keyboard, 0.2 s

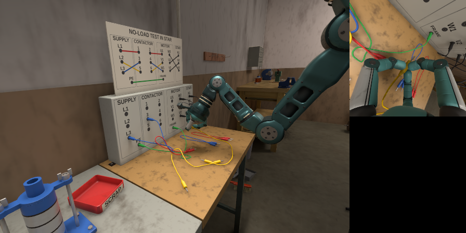R 66 268 756, -30 80 53, 54 -31 78, 9, tips 0 -14 136, 8 5 135, -13 8 136. Base. Camera 381, -1 27 96, 100 4 0

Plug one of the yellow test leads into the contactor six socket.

> a45 w15 i1 q10 j1 x9 middle 0 -1 0
